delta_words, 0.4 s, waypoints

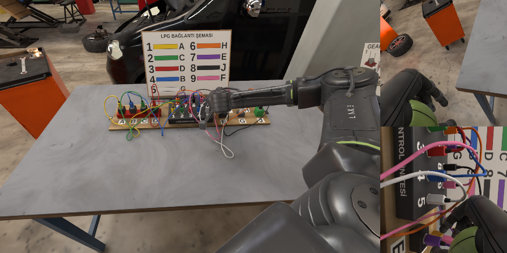R 139 483 597, 56 72 41, -59 0 81, 12, tips 15 28 125, 15 66 125, 7 43 75, -10 40 66, -21 39 60. L -511 338 42, 12 99 11, 68 0 -73, 11, tips 15 -28 124, 15 -66 125, 6 -43 75, -10 -40 66, -22 -39 59. Base. Head -33 45. Camera 1375, 0 71 70, 100 0 0

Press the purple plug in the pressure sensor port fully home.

R right 10 down 12 away 7 open 1t500500500i500500500m500500500r500500500l500500500 L right 0t500500500i500500500m500500500r500500500l500500499 B500500500 E500500
